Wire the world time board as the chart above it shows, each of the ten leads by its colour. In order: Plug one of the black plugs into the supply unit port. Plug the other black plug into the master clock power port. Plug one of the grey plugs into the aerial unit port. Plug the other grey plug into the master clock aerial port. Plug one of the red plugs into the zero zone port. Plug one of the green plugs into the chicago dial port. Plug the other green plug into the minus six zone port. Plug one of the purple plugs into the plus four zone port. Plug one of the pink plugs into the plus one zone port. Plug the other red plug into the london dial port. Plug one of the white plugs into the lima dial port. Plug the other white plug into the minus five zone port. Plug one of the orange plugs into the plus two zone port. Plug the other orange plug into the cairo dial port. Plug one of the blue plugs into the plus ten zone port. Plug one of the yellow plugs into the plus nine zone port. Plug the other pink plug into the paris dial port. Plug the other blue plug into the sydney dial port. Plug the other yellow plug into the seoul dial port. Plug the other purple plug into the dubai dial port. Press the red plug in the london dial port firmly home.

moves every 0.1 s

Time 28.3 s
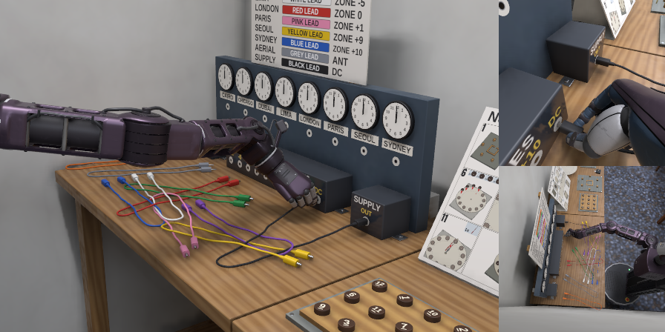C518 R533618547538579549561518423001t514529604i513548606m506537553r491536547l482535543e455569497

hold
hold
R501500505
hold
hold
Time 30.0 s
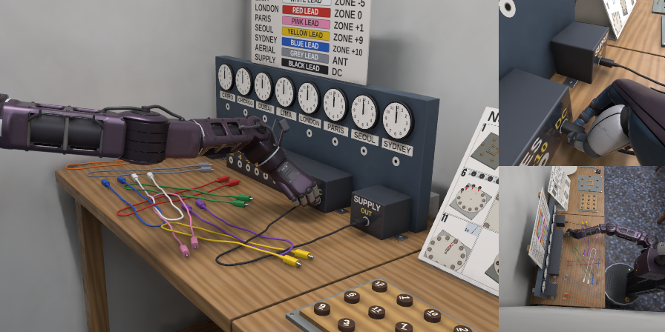C518 R535617548538579548561518423001t513529604i513549606m506537553r491536547l482535543e455569500

R498500500500500500500t501506498i501493498
R498499500t500499500i500501500
R498496500t500497500i500503500e501494496
R494487497t499495500i499504500
R488477492499500499500t499489500i499510499m500500502r500500501l500500501
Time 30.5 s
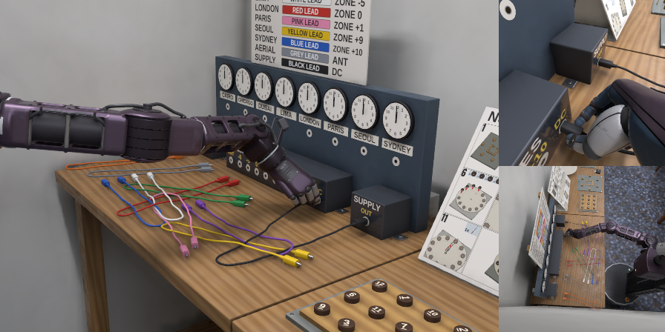C518 R534616548538579548561518423006t513526604i513553606m506537553r491536547l482535543e455567497

R480466485498499499500t500493500i500509499m500499506r500498505l500498505
R474460480498497499500t500496500i500506499r500499504l500499504
R472462469498497499500i500501500m500500505l500499502e499473449
R473470459498497499500m500500504r500500502l501499502
R474478450497497499500l501499502e487471442
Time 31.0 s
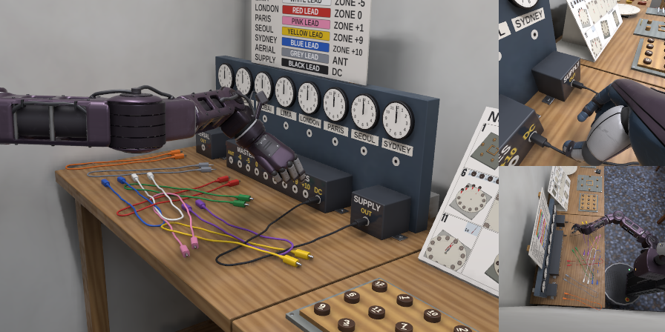C518 R522599535539579547564514424017t513519604i512560605m506537560r491535552l482533547e456556474

R475484447497496499500l501499502e483477443
R476486446498496500500r500500502
R477487446498497500500l500500501
R478487446497497499500r500500502
R477487446497497499500
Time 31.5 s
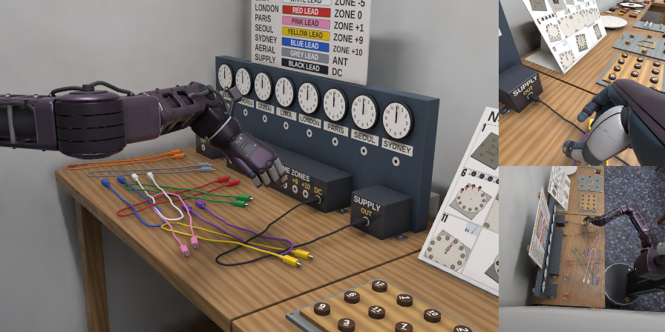C518 R511591507538580546569509428016t513519604i512560605m506536562r492534555l482532550e444550446

R477487446498497499500
R477487446498497499500
R478487446497496498500
R478488447497496498500
R478488446498497499500
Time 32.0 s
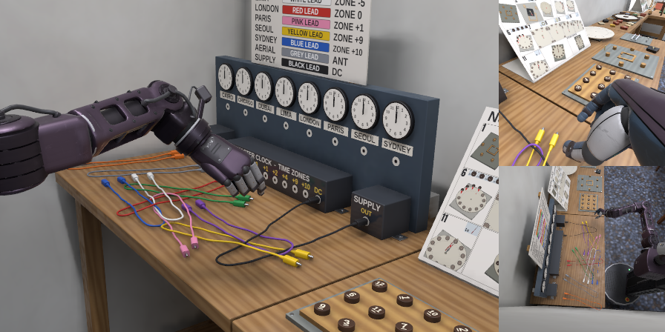C518 R500585479537581545573504432016t513519604i512560605m506536562r492534555l482532550e423555423

R478487447498497499500
R480488451498497499500
R482489455498497499500
R485491462498498499500
R488493471
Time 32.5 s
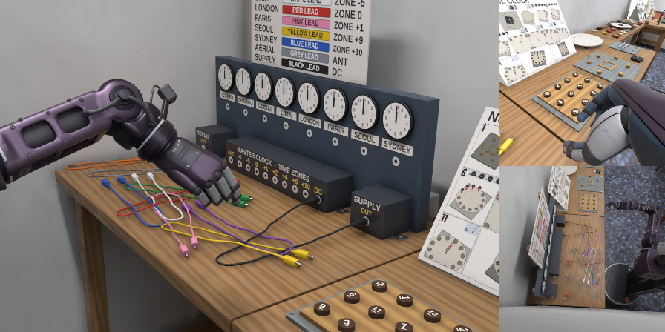C518 R490579454537582544576501436016t513519604i512560605m506536562r492534555l482532550e401561413

R493496485499499499500e488507498
hold
R500500501500500500500
hold
hold
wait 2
